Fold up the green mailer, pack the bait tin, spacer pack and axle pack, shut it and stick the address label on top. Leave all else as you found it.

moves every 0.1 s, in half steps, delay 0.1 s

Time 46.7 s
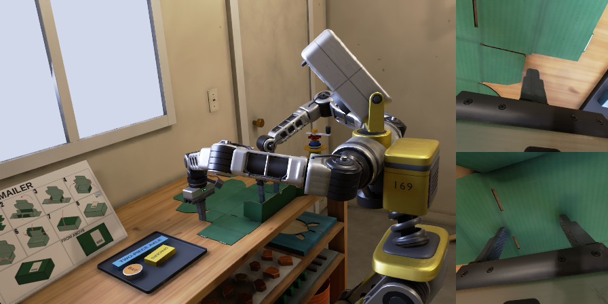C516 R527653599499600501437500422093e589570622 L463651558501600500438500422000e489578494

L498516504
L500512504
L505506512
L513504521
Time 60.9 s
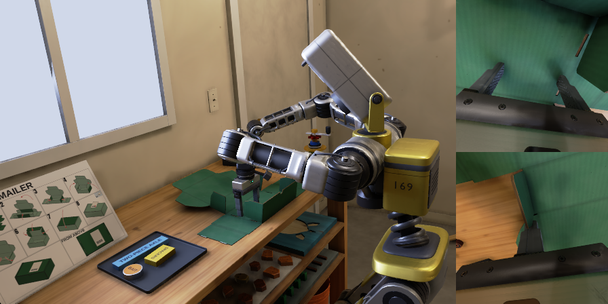C516 R507640630475595521438501422000e590570622 L504653574500600500438500422094e497572508

R538484468511498517500e549468511
R542492466e538476506
R544504466496500494500
R544512468493502488500
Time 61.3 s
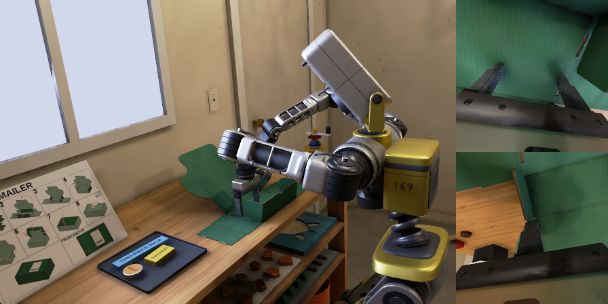C516 R514633624461587530438500421000e601562624 L504653574500600500438500422094e497572508

R542520468489500485500
R538524472487500483500
R531528480489500483500
R519526489
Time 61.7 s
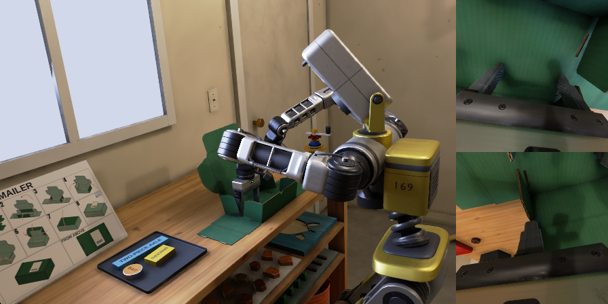C516 R522633618466590526438500421000e605560625 L504653574499600500438500422094e497572508

hold
R502518504496500496500
R500518504
hold
